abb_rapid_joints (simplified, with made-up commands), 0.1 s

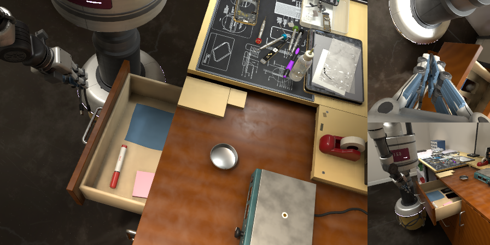R joints 16 84 109 45 16 -83, 247 -13 687, -34 30 -89, -28 87 40, 6. Torso joints 159. Camera 743 353 1523, -47 -4 -88, -25 96 9
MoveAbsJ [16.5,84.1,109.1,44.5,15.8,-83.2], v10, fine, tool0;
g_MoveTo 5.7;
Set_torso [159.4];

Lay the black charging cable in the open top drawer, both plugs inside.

MoveAbsJ [14.4,75.3,116.6,41.4,14.8,-70.6], v400, fine, tool0;
g_MoveTo 0.0;
